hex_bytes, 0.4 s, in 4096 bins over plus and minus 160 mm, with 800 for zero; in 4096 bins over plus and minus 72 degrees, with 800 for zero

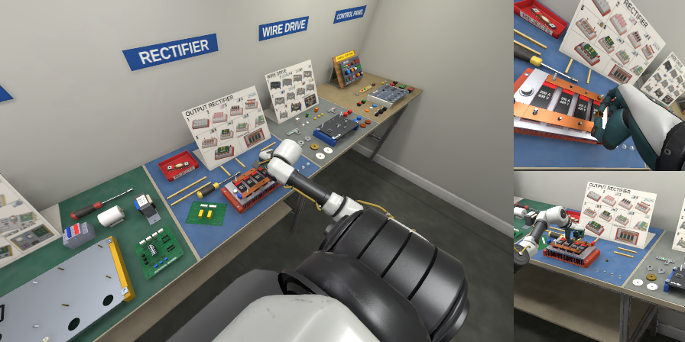R 37 590 529, -1 100 3, -43 -4 90, 3, tips 18 34 106, 19 58 108, 7 45 63, -10 41 57, -22 41 52. Base. Head -40 48. Camera 699, 0 74 67, 100 0 0

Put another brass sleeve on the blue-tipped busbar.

C256758027FE8037A0FFF8008008008008008008008008007FE80E7F27FA8107F2800800800800800
